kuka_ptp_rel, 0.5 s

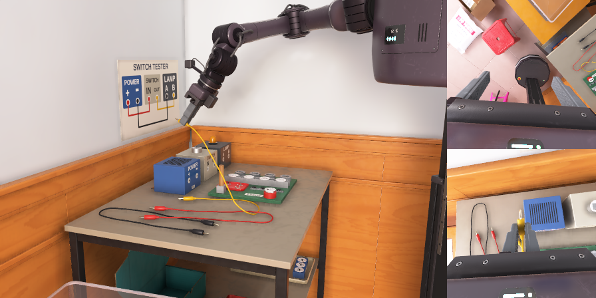R joints 74 87 -85 109 -59 -33 147, 490 -491 236, 45 -33 -83, -66 -75 -6, 11. L joints 155 22 -140 91 -77 57 138, 487 202 523, 0 0 -100, 0 -100 0, 110. Torso joints 840. Base. Camera 814 724 413, -34 -92 -21, -94 34 0

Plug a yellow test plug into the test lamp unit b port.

R: PTP_REL {A1 -0.02, A2 16.35, A3 -4.41, A4 2.59, A5 7.42, A6 4.01, A7 -14.02}
R: GRIP(0.2)
L: PTP_REL {A1 -0.10, A2 -0.01, A3 -0.11, A4 -0.13, A5 0.05, A6 0.00, A7 -0.12}
